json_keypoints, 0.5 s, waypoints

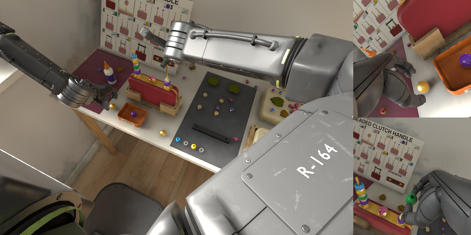R 531 -31 254, 0 42 -91, 100 -1 0, 8, tips 15 23 91, 15 51 92, 6 36 57, -8 35 51, -18 34 46. L 426 166 41, -1 0 -100, -99 -17 1, 45, tips 13 -11 104, 20 -68 105, 6 -68 105, -8 -34 55, -18 -33 50. Base. Camera 149 -220 644, 47 17 -87, 41 -91 4
{"right": {"points": [530.4, -81.9, 362.5, 516.4, -31.4, 253.6, 544.8, -31.6, 253.6], "thumb": [14.6, 22.7, 90.8], "index": [15.2, 51.0, 92.3], "middle": [5.5, 36.4, 57.2], "ring": [-8.5, 34.8, 50.9], "little": [-17.8, 33.7, 46.3]}, "left": {"points": [426.6, 166.7, 161.1, 393.5, 160.9, 41.4, 457.8, 172.0, 40.8], "thumb": [12.7, -10.5, 104.3], "index": [19.9, -68.4, 104.9], "middle": [5.6, -68.2, 105.3], "ring": [-8.4, -33.7, 55.3], "little": [-17.9, -32.9, 49.9]}, "base": [0.0, 0.0, 0.000]}

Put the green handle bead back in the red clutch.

{"right": {"points": [530.3, -81.6, 315.9, 520.7, -30.8, 207.2, 540.7, -30.9, 207.2], "thumb": [14.6, 25.1, 89.7], "index": [15.8, 45.6, 89.8], "middle": [5.4, 37.5, 53.8], "ring": [-8.5, 35.9, 47.7], "little": [-18.0, 34.2, 43.7]}, "left": {"points": [426.5, 166.2, 161.3, 393.4, 160.4, 41.6, 457.7, 171.5, 41.1], "thumb": [12.7, -10.1, 104.4], "index": [19.7, -68.9, 104.9], "middle": [5.2, -68.7, 104.6], "ring": [-8.4, -33.6, 55.3], "little": [-17.8, -33.0, 49.7]}, "base": [0.1, 0.0, 0.000]}
